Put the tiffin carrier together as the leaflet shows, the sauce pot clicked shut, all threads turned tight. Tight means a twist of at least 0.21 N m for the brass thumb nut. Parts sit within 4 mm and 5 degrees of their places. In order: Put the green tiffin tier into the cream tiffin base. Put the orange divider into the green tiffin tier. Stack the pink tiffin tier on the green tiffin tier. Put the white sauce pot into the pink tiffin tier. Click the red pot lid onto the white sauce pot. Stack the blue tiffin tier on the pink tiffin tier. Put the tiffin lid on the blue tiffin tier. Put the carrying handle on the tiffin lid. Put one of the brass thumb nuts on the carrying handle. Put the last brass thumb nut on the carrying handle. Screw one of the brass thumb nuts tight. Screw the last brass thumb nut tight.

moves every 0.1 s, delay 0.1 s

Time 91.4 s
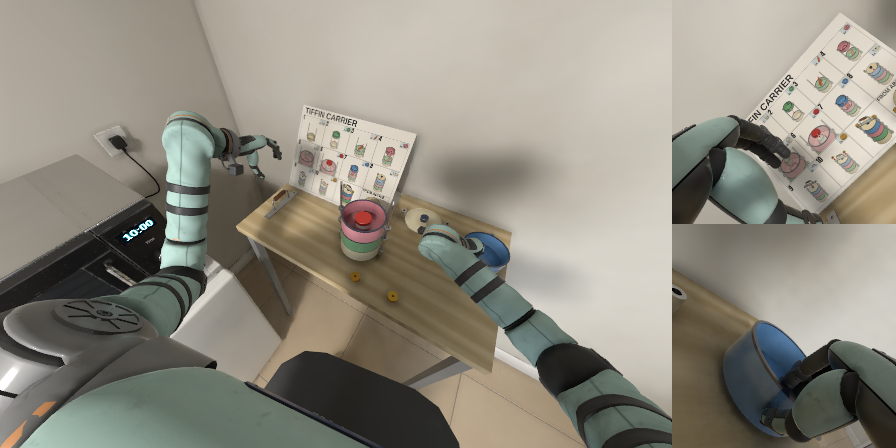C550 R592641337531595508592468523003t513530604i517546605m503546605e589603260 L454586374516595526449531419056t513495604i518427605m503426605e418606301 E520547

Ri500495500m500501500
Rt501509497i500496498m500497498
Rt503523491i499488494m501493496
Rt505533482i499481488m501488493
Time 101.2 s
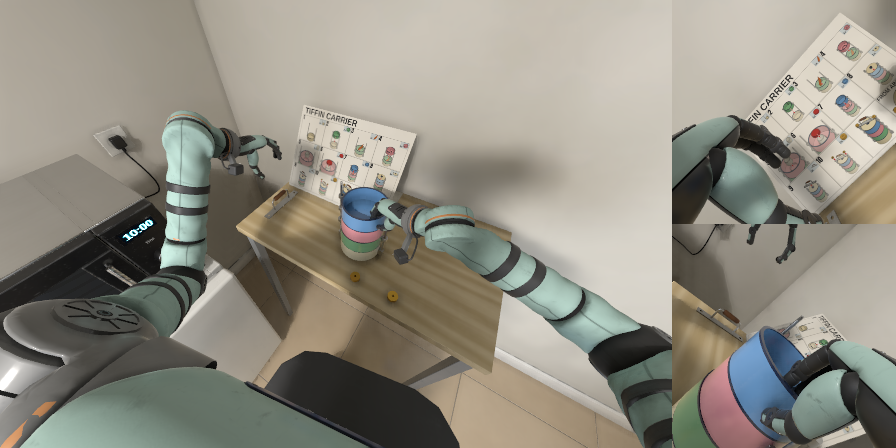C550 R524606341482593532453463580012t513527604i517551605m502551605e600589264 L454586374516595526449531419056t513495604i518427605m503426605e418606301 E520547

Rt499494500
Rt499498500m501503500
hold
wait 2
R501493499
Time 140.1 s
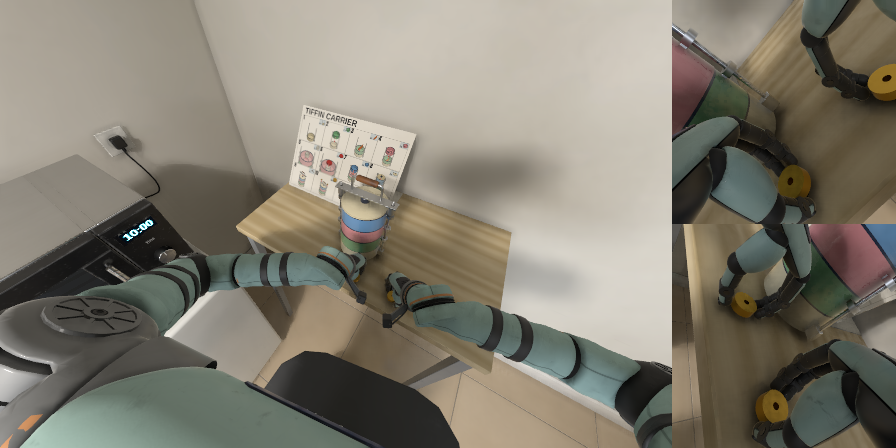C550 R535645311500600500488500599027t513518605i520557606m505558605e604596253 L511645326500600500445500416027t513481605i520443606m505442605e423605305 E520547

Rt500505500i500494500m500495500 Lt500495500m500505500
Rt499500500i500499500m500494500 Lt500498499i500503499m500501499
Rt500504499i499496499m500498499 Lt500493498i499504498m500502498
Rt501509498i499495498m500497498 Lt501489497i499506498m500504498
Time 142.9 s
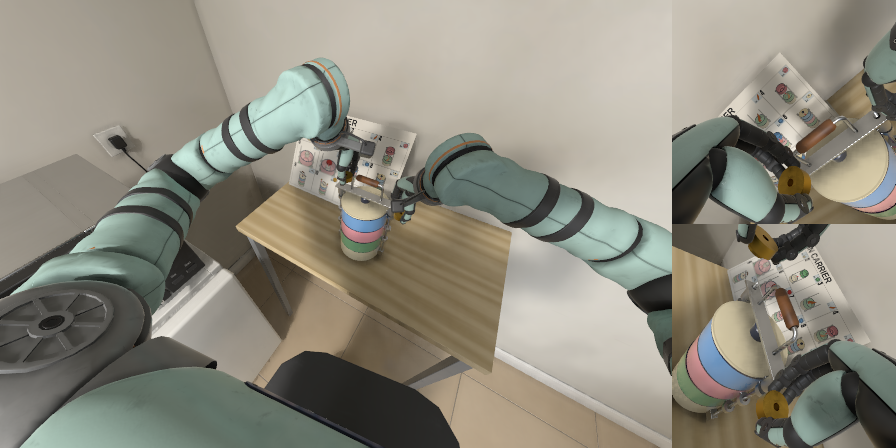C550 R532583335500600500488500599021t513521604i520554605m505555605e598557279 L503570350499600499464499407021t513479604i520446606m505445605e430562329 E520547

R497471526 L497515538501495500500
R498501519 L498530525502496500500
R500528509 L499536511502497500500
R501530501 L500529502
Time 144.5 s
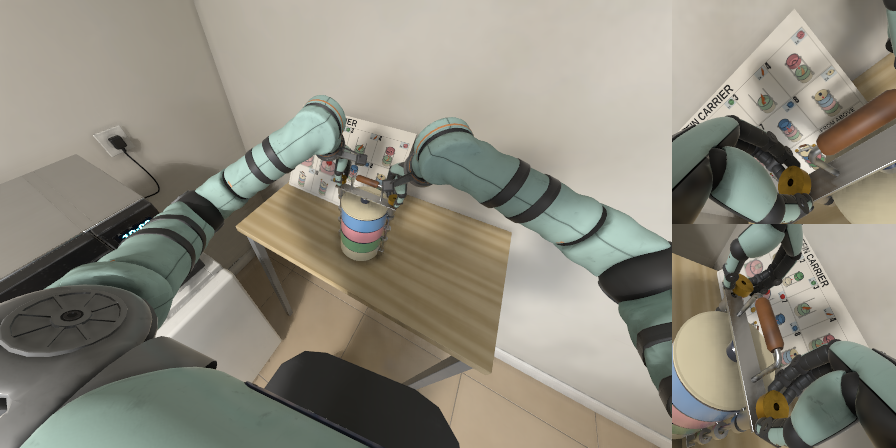C550 R531590345500600500488500599021t513521604i520554605m505555605e594563280 L501590364500600500471500404021t513479604i520446606m505445605e430580324 E520547

R500500498
hold
hold
R499498498500502500500 L500498499500502500500
R498497498501506500500 L499497499500506500500
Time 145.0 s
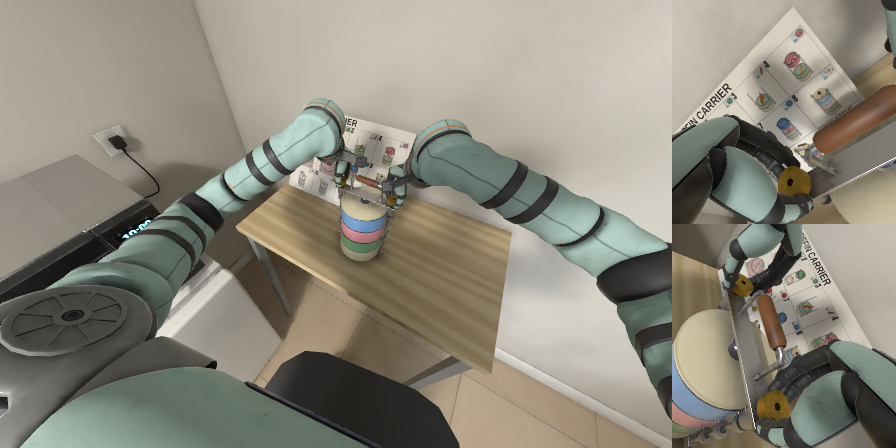C550 R532590345500600500489500599021t513521604i520554605m505555605e594563280 L501590364500600500470500405021t513479604i520446606m505445605e430580324 E520547

R498498498501516500500 L499497499500517500500
R499498498500525500500 L499497499500529500500
R499498498500530500500 L499497499500535500500e495509494
R499498499500531500500 L499498499500536500500
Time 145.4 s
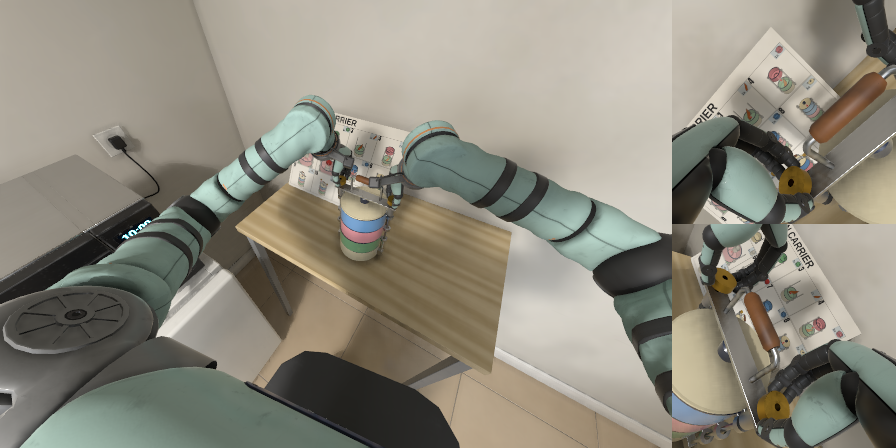C550 R531590345500600500516500599021t511521604i521554605m505555605e589559283 L501590364499600500442499419021t515480604i520446606m505445605e427583322 E520547

R499498499500531500500 L499497498500535499500
R499498498500532499500 L499497498500535499500e504502500
R500498498500532499500 L500498499500536500500
R500498499501529500500t503508499i499495499 L500498499500534500500t499491498i499506498m500503499
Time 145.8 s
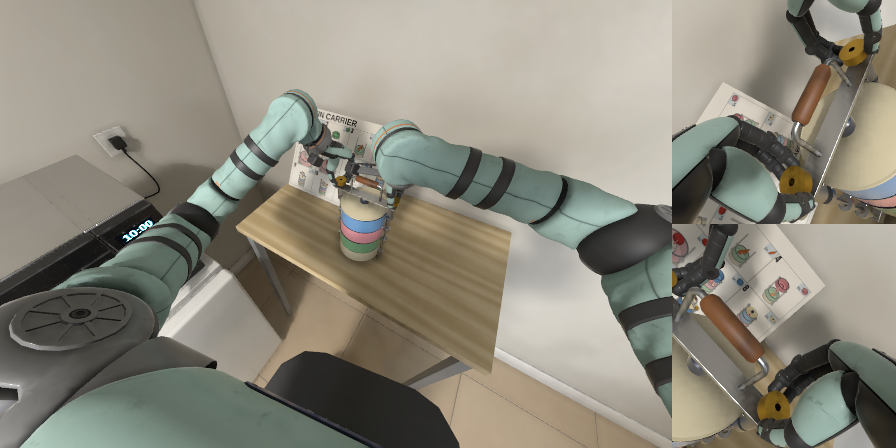C550 R531590345500600500560500580021t511521604i521554605m505555605e580550288 L501590364500600500408500460021t515479604i520446606m505445605e428584322 E520547

R500498499501519500500t501503500i500498500m500498500 L499497499500522500500t500497500i500502500m500501500
R500498499500508499500t500499500i500501500m500501500 Lt500501500i500499500m500499500
R500498498500501499500i500502500m500502500 L500498498t500502500i500499500m500499500
R500498498500495500500t500498500i500502500m500502500 L500498498500495500500t500502500i500499500m500498500
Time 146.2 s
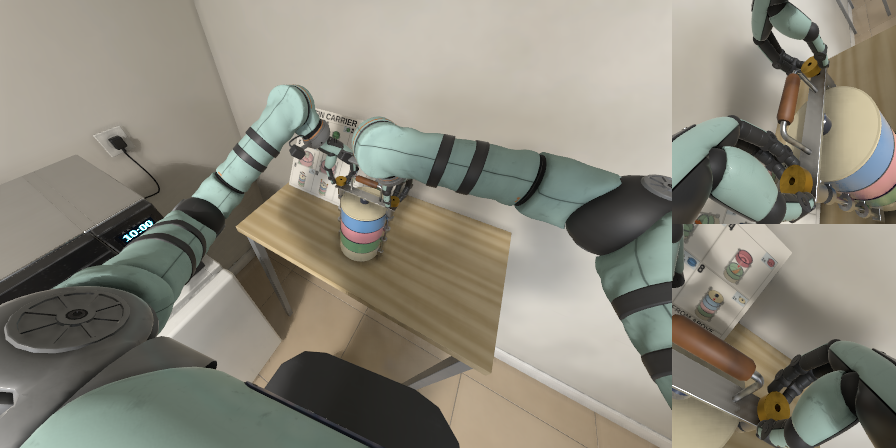C550 R531590345501600500576499565023t511520604i521555605m505556605e576546289 L501590365500600500401500486024t515480604i521444606m505444605e430582323 E520547

R500499499500477500500t501498500i500503500m500502500 L500498498500477501500t500503500i500499500m500498500e496505497
R500499498500459500500t500497500i500503500m500503500 L500499498500459501500i499498500m500497500
R501498497500452501500t500499500 L501498498500451500500t500501500i499498499m500498499e493501498
R502498498500450500500t502504500i499497500m501497500 L501498498501450500500t498497500i499504499m500503500
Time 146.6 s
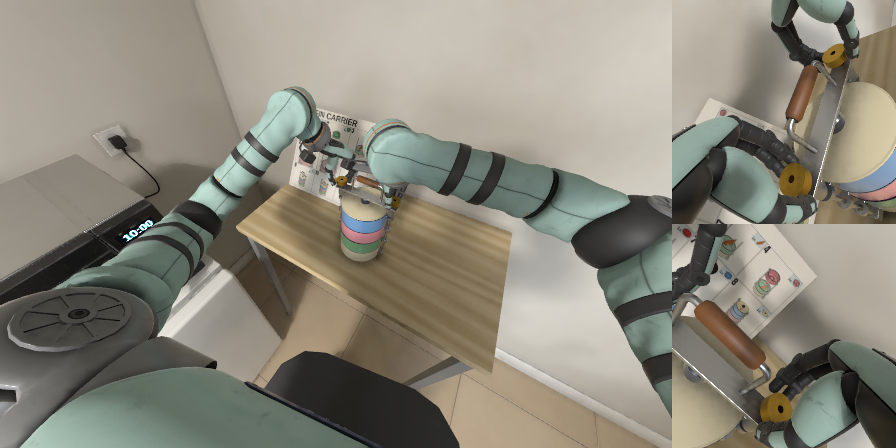C550 R531590345500600500543500590029t511518604i521558605m505559605e587557285 L501590364499600500416499446029t515483604i520441606m505441605e427583322 E520547

R502499499500450500500t502506500m501495500 L501498498501450500500t498495500i500503499m500505500
R501499499501453501500 L501498499500454500500t498495500i500501500e513488509
R501499499501469501500t500502500i500499500m500500499 L500498500500470499500t499495500m500500499
R501499500t499506499i500498499m500499499 Lt500498499i500502499m500502499
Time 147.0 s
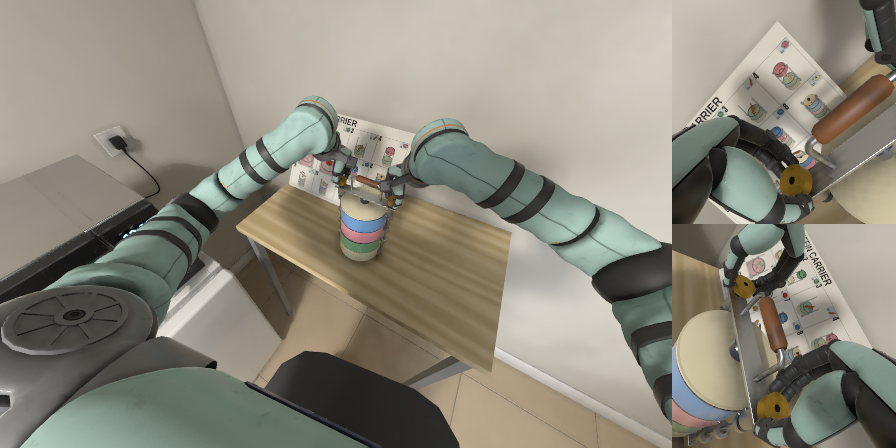C550 R531590345500600500475500597023t514520605i520555605m506556606e594566280 L501590365500600500470500405024t513480605i520443605m505444606e430579325 E520547

R499498500500499500500t499510497i499496498m499497498 L500499499500499500500t501493498i499504499m500503499
R499498499500505500500t499512497m500496499 L500499499500505501500t502490498i499506499m500505499
R500499499500518500500t499510497i500497499 L500498498500519500500t502492499i499503500m500503500
R500499499500531500500m500496499 L500498498500531500500
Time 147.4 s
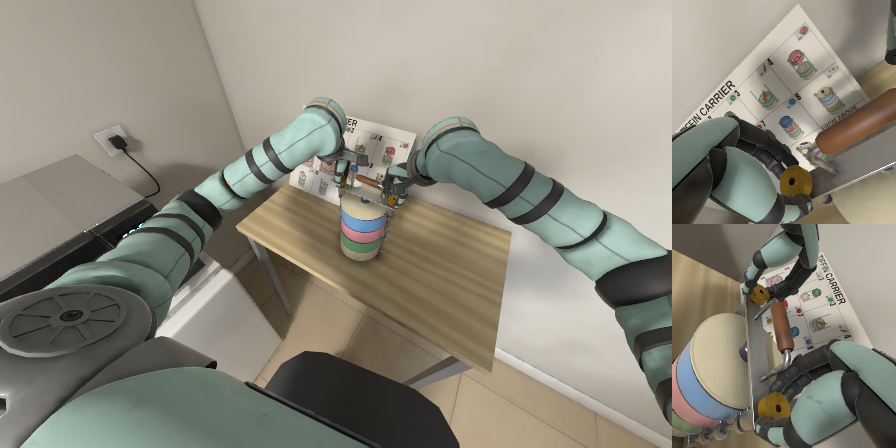C550 R531590345500600500477500597021t513521604i520554604m505557605e594564280 L501590365499600500468500405022t513479604i520444605m505445605e429579324 E520547

R500498499501536500500t500510498i500497500 L500499499500536500500i500503499m500503499e493510493
R500498499501537500500t501510498m499495499 L500499499500537500500t500491498i500504499
R500498499500537500500i499496500 L500499499500537500500t499490497i500505498m500504498
R501499499500537500500t502511498i499496499m500493498 L501499499500537500500e505504500
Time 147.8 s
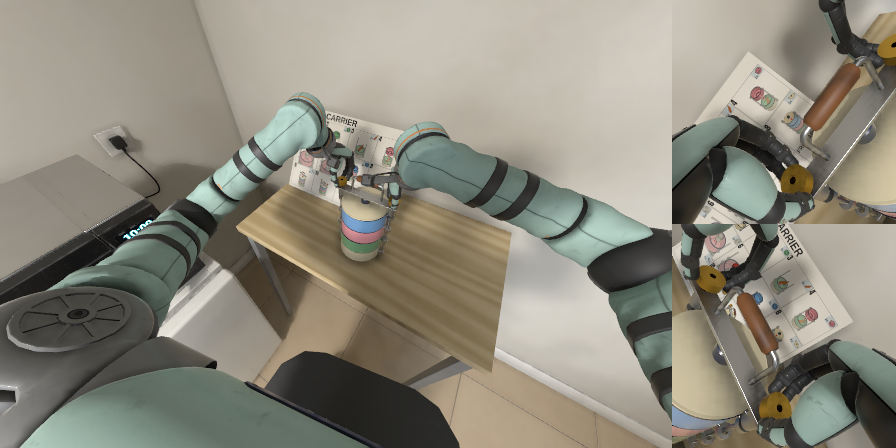C550 R531590345500600500531500595021t511522604i520554605m505557605e587557285 L501590365500600500424500435022t514479605i520444605m505445605e426583322 E520547

R501498499500538500500 L501498499500537500500
R501498498500535500500t501508498m500495498 L501498499500535500500t499493498i499504499m500503499
R501498498500523500500t500503500i500499500m500498500 L500498499500523500500t500498500i500501500m500501500
R500498498500509500500t500499500i500501500m499501500 L500498498500509500500t500501500i500499500m500499500
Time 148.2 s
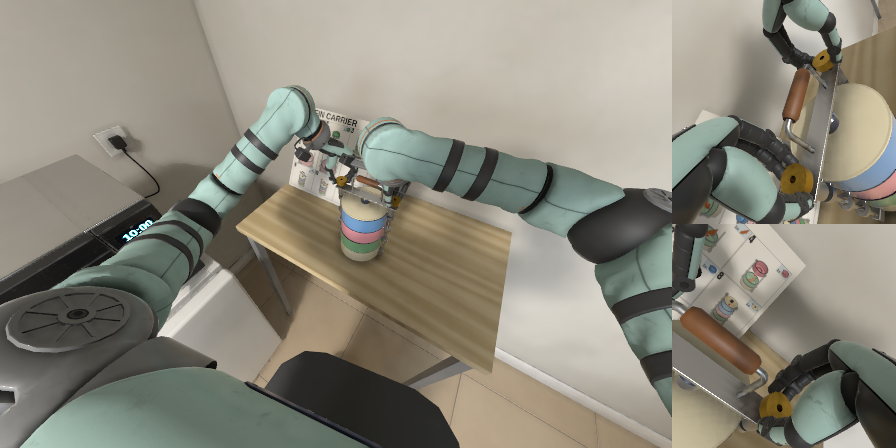C550 R531590345500600500574500567021t512522604i520554605m505557605e577547289 L501590365500600500402500482022t514479604i520443605m505445605e429581323 E520547

R501498497500501500500t500499500i500502500m500501500 L501498498500501500500i500499500m500499500
R501498497500494500500t500498500i500502500m500502500 L501498498501494500500t500502500i500498500m500498500
R500499498500477500500t500497500i500503500m500502500 L500498498501477501500t500502500i500498500m500497500e495506496
R500499498500459500500t500497500i500503500m500503500 L500498498500459501500t500503500i500498500
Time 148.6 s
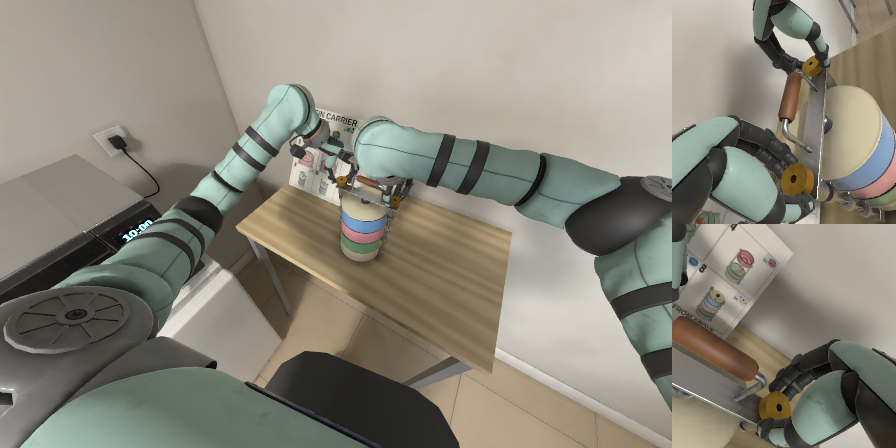C550 R531590345501600500571500571025t511520605i520556605m505559606e580550288 L501590365500600500403500478026t514480604i520441605m505443605e428582322 E520547

R501499498500451500500m500503500 L501498498500451500500t500502500e493500498
R502499498500450501500t501505500i500497500m500496500 L502498498500450500500t499497500i500503500m500503500
R502499498501450501500t501506500i500496500m500494500 L501499498500450500500t499495500i500505500m500504500e507490506
R501498499501453500500 L501498499501454500500m500504500
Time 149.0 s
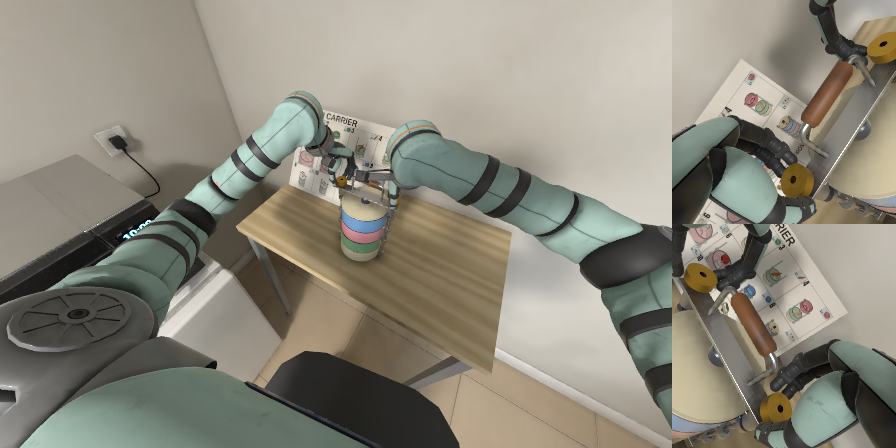C550 R531590345500600499507501600026t512520605i520557605m505560606e592564282 L501590365499600500442499418027t513481604i520441605m505443605e427580323 E520547

R501498500501469500500t501502499i499500500m500499499 L501498499501470500500t499500500i499502500m500500501
R501499500501488501500t500507498i499498499m500498498 L500498499500488500500t501496499m500501499
R500498500500499501500t499511497i499497499m500497498 L500498499500499500500t503491498i499502499m500503498
R500498499500505501500t499511497i500496499m500496499 L500499499500506500500t502488498i499504499m500504498
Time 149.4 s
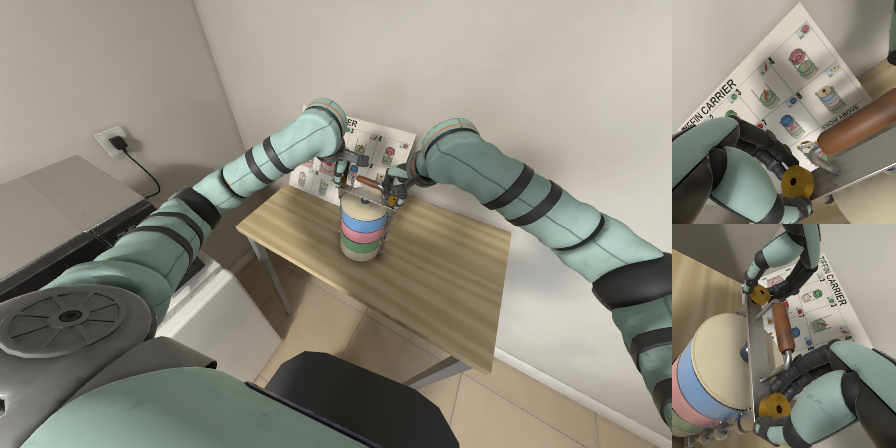C550 R531590345500600501470500596022t514522604i520555605m505557605e594567279 L501590365499600500475500403024t511480604i520444605m505445605e429577325 E520547

R500499499500518500500 L501499498500519500500
R500498499500531500500m500495498 L501498498500531500500i500505499m500504499e492512494
R499498499500536500500 L500499499500536500500t501490498i500506499
R499498500500537500500 L500499499499537500500
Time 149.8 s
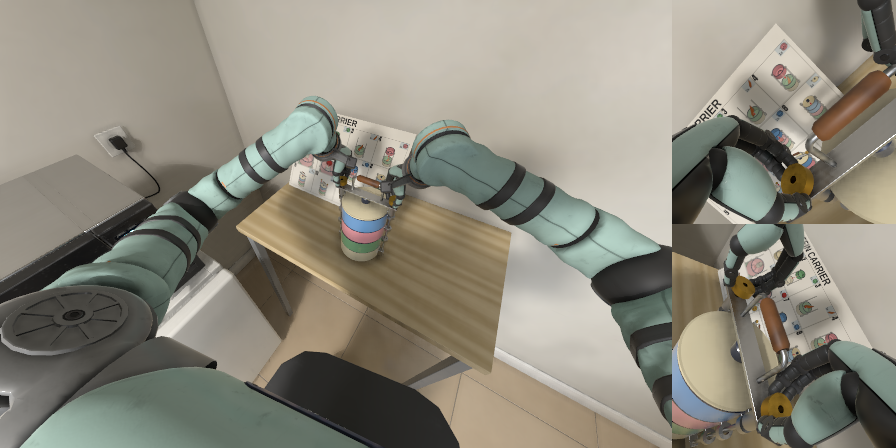C550 R531590345500600500503500600020t512523604i520554605m505558605e591562283 L501590365499600500445500417021t512478604i520443605m505446604e426581323 E520547

R501498499501538500500t500510498 L501498499500537500500e500506497
R501498498501538499500 L501498499500537500500
R501498498500537499500 L501498498500538500500
R501498498500534500500t501507498m500496499 L500498498500535500500t500493498i499505499m500503499
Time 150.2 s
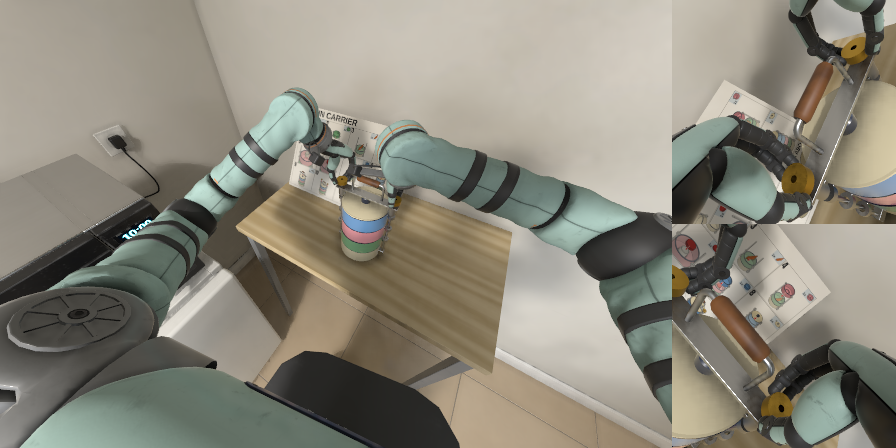C550 R531590345500600500556500583020t512524604i520554605m505558605e581552288 L501589364500600500409499459021t513478604i520443605m506446604e427581322 E520547

R501497498500523500500t500502500i500499500m500498500 L500498498500522500500t500498500i500502500m500501500e510499502
R501497498500509500500t500499500i500501500m499500500 L500498498501509500500t500501500i500500499m500499500
R501498497500501500500t500498500m500501500 L501498497501501500500t500502500i500499500
R501498497500494500500t500498500i500502500m500502500 L501499497500494500500t500502500i500499500m500498500
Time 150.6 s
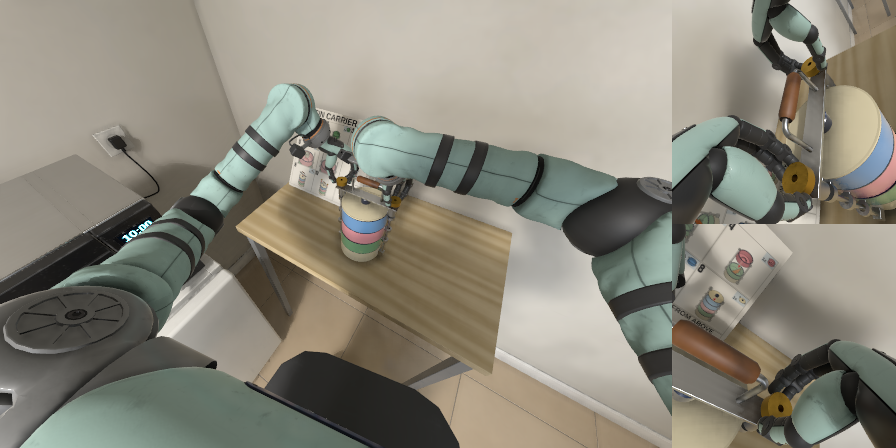C550 R531590345500600500577500564022t512522604i520555605m505559605e576547289 L501590364500600500401500486023t513479605i521442605m506445605e429582322 E520547

R500498497500477500500t500497500i500502500m500502500e517527494 L500499498500477501500t500503500i500498500m500497500
R500499497500459500500i500503500m500502500 L500499498500459501500t500503500i500497500m500496500
R501499498500451500500 L501498498500451500500e493499499
R502499498501450500500t501504500i499498500 L501497498501450500500t500496500i499504500m500502501
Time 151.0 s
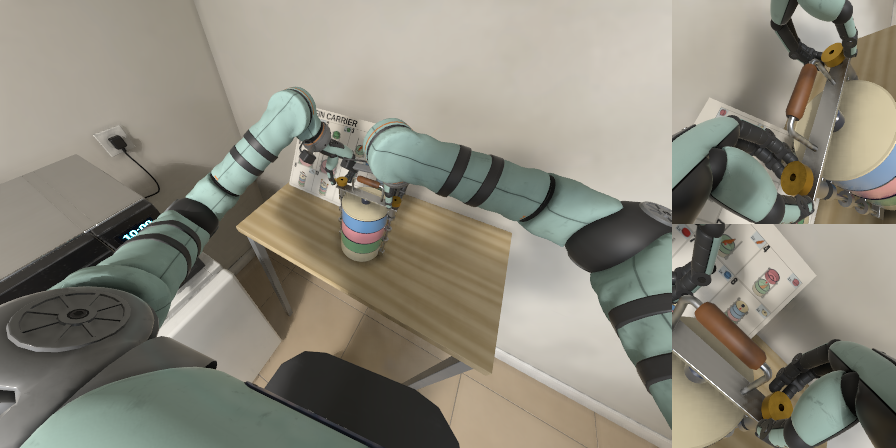C550 R531590345501600499543500590028t512519604i521557605m505562605e586560285 L501590364499600500416499446029t512482605i521439606m505442605e426582322 E520547

R502499499501450501500t501504500i499499500m500498500 L501498499501450500500t500496499i499503499m500501500
R501498500501453501500t501508499i499497500m500496499 L501498499500454499500t501492499i499504499m500503499e514488508
R501498500501470500500t501500500i500498500m500495500 L501498499500471499500t500499500i500504500m500503500
R501498500501488500500t500499500m500495500 L501498499500489500500t501496500i500502500m500502500
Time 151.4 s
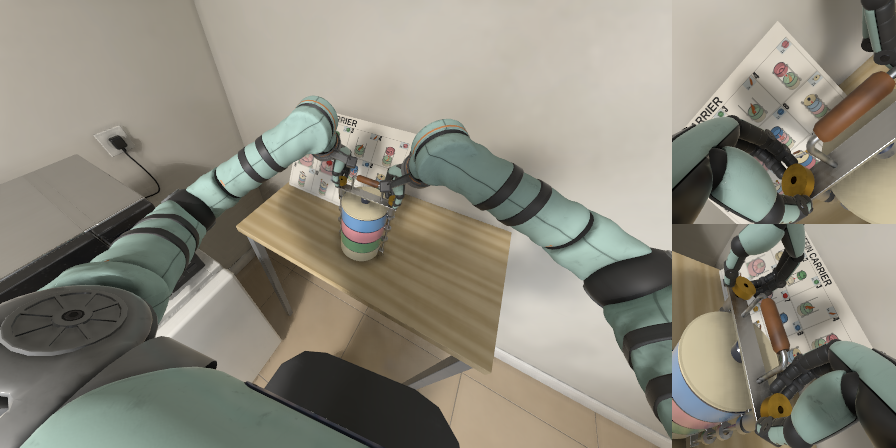C550 R531590345500600500475500597023t513522605i520556605m505559605e593568280 L501590365500600500470500405024t512479604i520442605m505443605e429577325 E520547

R500499499500498501500t499501500i500501500m501500500 L500499499500499500500t502492498i500504499m500503499
R500499499500505501500t499507499i500499500m500500499 L500499499500505500500t503487497i500504499m500503499
R500498499500518500500t499512497i500498499m500499499 L500498499500518500500
R500498499500531500500t500509498m500497499 L501498499500531500500i499505499m500504499
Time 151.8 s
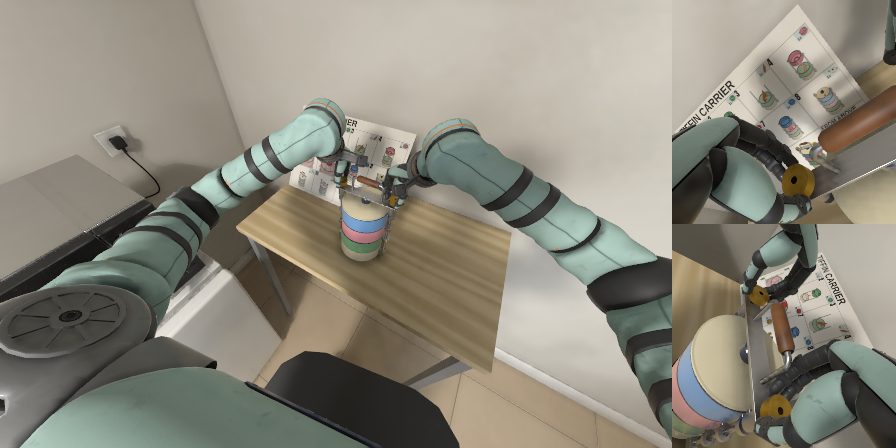C550 R531590345500600500477500597022t513522605i520555605m506558605e593567280 L501590365500600500468500405021t512478604i520443605m505445604e428578324 E520547

R500499499500536500500t501508498i500498499m500496499 L500499499500536500500i499506499e493511494
R500498499500537500500t502509498i500498500m500495499 L500499499500537500500t501490498
R500498499500538500500i499497500 L501499498500538500500
R501498498501538500500t501508498m499495498 L501498498500537500500e505504499
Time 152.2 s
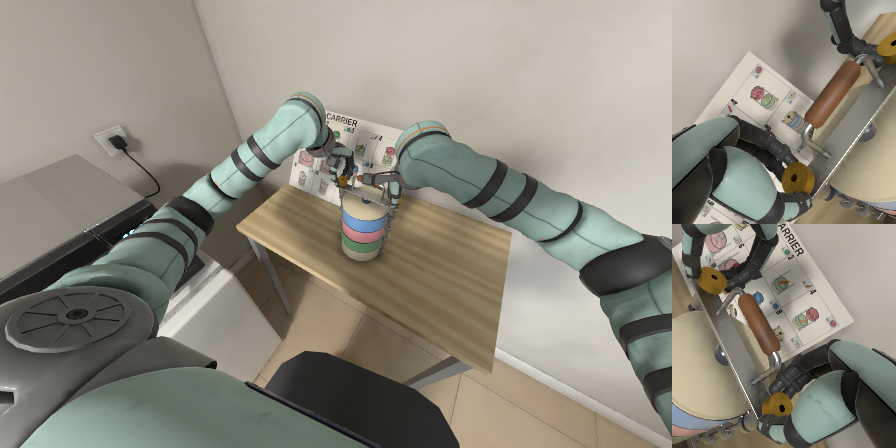C550 R531590345500600500530500595020t513524604i520554605m506559605e586559285 L501590365500600500424500435021t513477604i520443606m506446605e425581322 E520547

R501498498501537499500t501508498i499497499m499494498 L501498498500537500500
R501498498500535499500t501506498i500498499m500495498 L501498498501535500500t500493498i499506498m500503499
R501498497500523500500t500502500i500499500m500499500 L500499498501522500500t500498500i500502500m500501500
R500498497500509500500t500499500i500501500m501501500e493487502 L500499498500509500500t500501500i500499500m500499500
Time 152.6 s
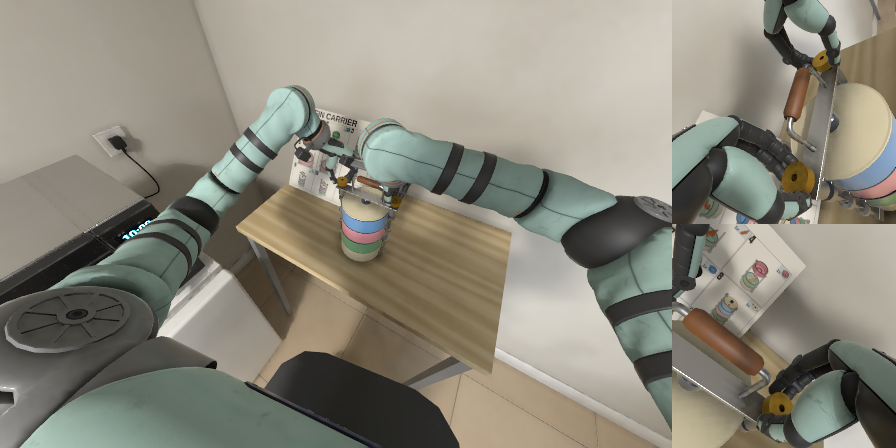C550 R531590345500600500574499567020t514524604i520554605m505559605e577549289 L501590365500600500402500482021t513477604i520442605m506446605e428581323 E520547

R500498497500501500500t499499500i500501500m500502500 L500498497500501501500t500502500i500499500m500499500
R501498497500498500500t499498500i500502500m500502500e501496500 L500498497500498501500t500502500i500498500m500498500
R501498498500498500500t500497500i500502500m500502500e501498500 L500498498500498500500t500503500i500498500m500498500
Rt500497500i500503500m500503500 Lt500504500i500497500m500496500
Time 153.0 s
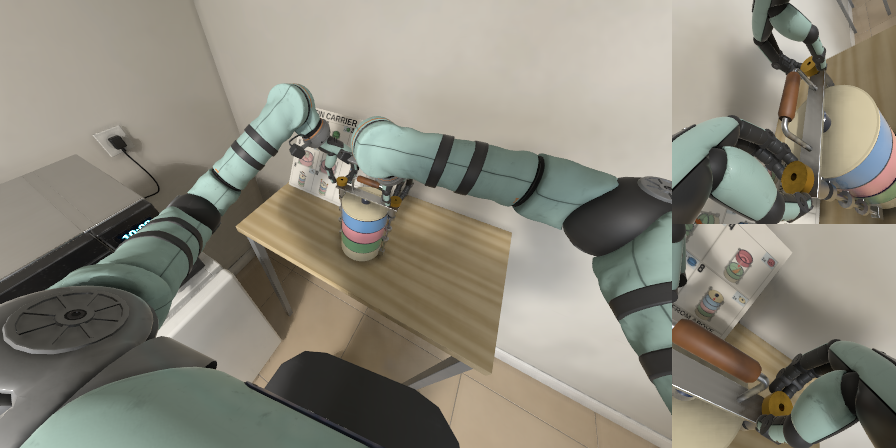C550 R531590345501600500576499565024t513523604i520557605m506562605e576546289 L501589364500600500401500484025t513479604i520440606m505443605e428580323 E520547

Rm500502500 Lt500503500
Ri499502500m500501500 Li500499500
Ri499501500m500498500
hold
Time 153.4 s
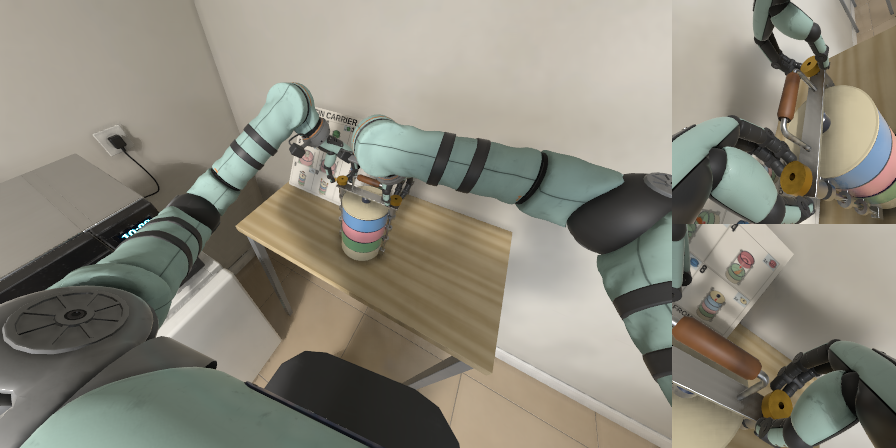C550 R531589345501600500575499566029t513520604i520560605m506564605e576546289 L501589364500600500401500484031t513482604i520438606m505440605e428580323 E520547

R502499498i500499500m500498500 L502499498m500501500
R502499497 Lm501500500
Li500501500m500499500
hold
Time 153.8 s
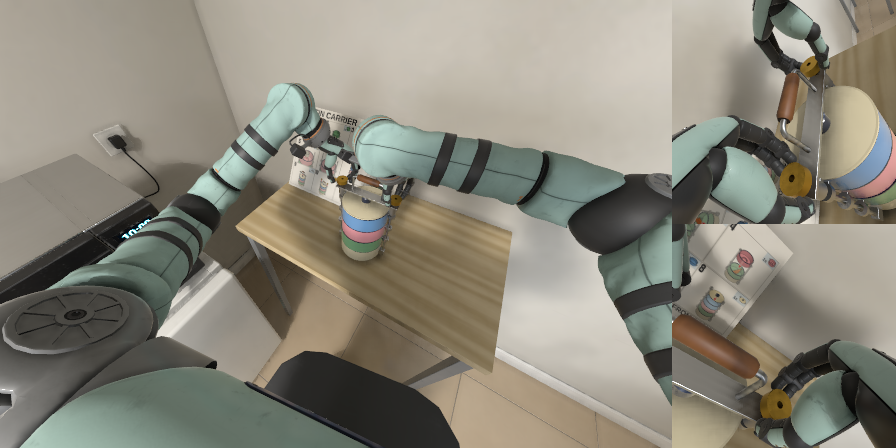C550 R531590345501600500575500566028t513520604i520560605m506562605e577546289 L501589364500600500401500484031t513482604i520438606m506440605e428580323 E520547

hold
R501498499500494500500 L501498498501494500500
R502498500500486500500 L501499498501486500500
R501498499500472500500 L500499498500473500500e494503496
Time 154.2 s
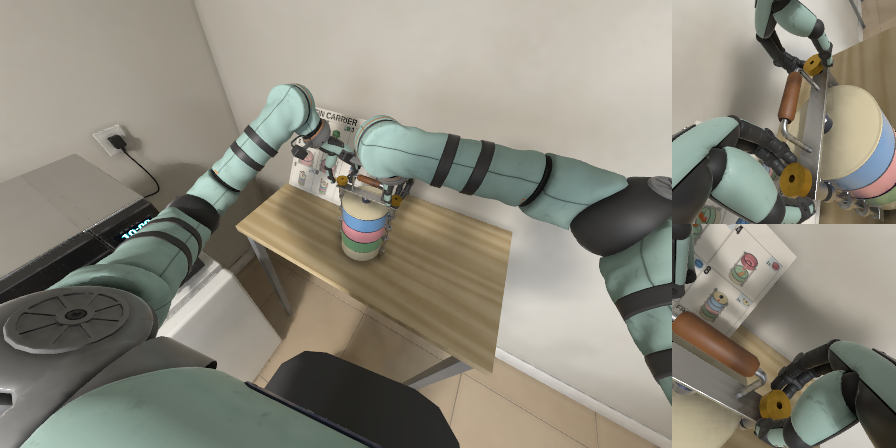C550 R532589345501600500568500573028t513520604i520559605m506562605e579548288 L501589364500600501403500474031t513482604i520439606m505439605e427581323 E520547

R501499498500460500500t500498500i500501500 L500499498500460501500
R502499498500455501500i500502500 L501498498500455501500e497496500
R502499498500454501500t500502500i500498500m500497500 L502498498500454500500t500497500i500505499m500502500
R501499499501453500500t500505500i500496500m500495500 L502498498500453499500t500495500i500507499m500504500
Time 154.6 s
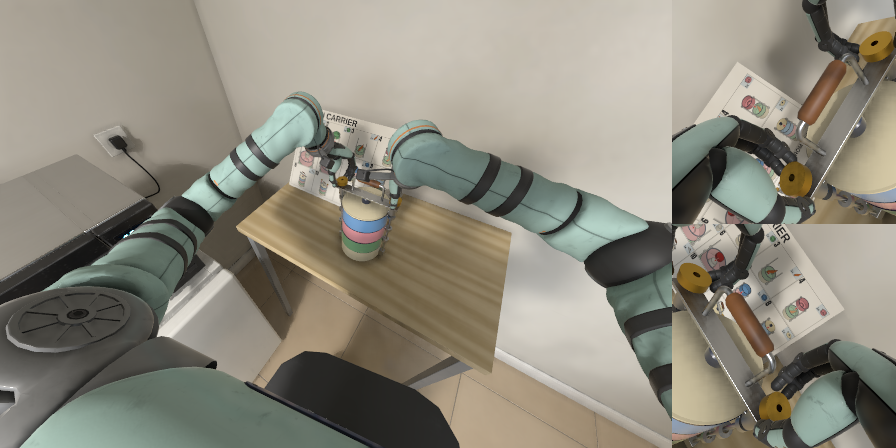C550 R532590345500600499519500598030t513519604i520560605m506562605e588559284 L501590364499600500432499427031t513482604i520439606m505439605e425581322 E520547

R501499500501456500500 L500498499501457499500i500506500m500504500e514489509
R501499499500472501500t500499500i500496500m500495500 L500498499501472500500t500496500i499500500m500504500
R500499499500489501500t499503499i500500499m500499499 L500498499500489500500t500498500i499501500m500499500
R499498499500499500500t499507498i500498499m499498499 L500498499499499500500t502494498i499502499m500501499
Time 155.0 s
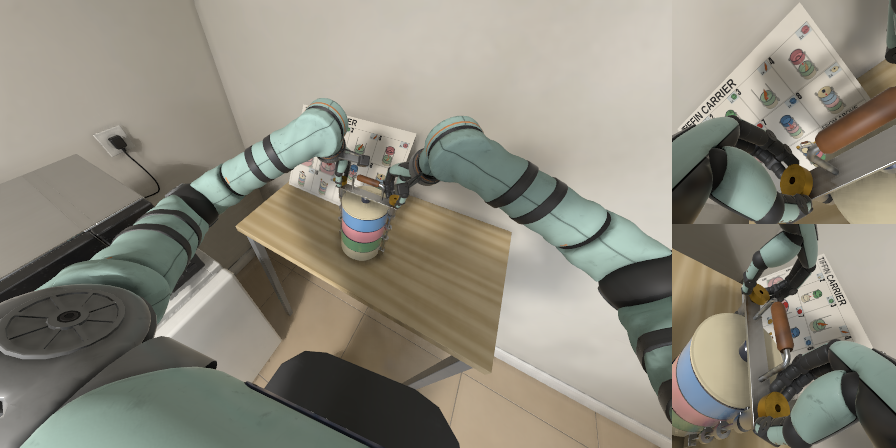C550 R532590345500600500468500595024t514520605i520556605m506557605e595566279 L501589364500600500477500403024t512480605i520443605m505443605e429576326 E520547

R499498499500506500500t500512497i500497499m499497498 L500499499500506500500t502490498i499505499m500502499
R500499499500518501500 L500499498500519500500t501494499i500503500m500501500
R500499499500530501500m500496499 L500499498500531500500t501496499i500502499
R500498499500536500500i499497500 L500499499500536500500t500496499i500503499
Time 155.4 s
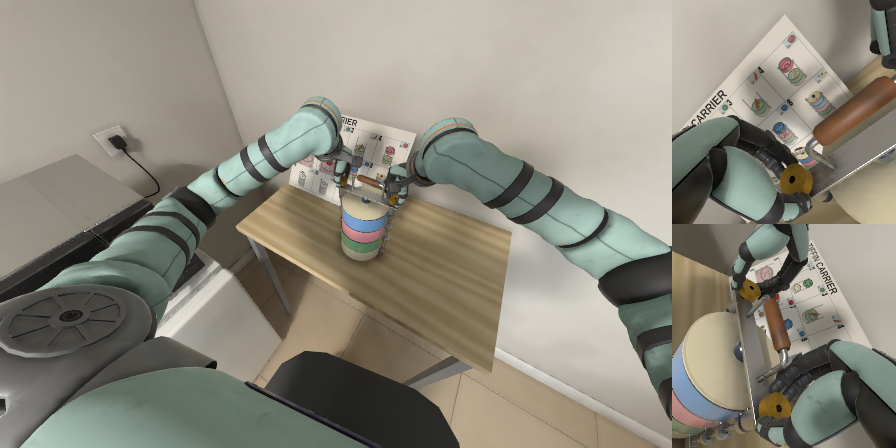C550 R532590345499600500493500600021t513523604i520555605m505557605e593563281 L501590364499600500452500412023t513478604i520443606m505443605e426578324 E520547

R500498499500538499500m500495499 L500498500500537500500t500495499i500504499m500502500e496510494
R500498499500538499500i499496499 L500498499500537500500t500494499i499505499m500502499
R501498499500537500500m500494498 L500499498500537500500t500492498m500503499
R501498498500537500500 L500499498500537500500i499506499e508502502
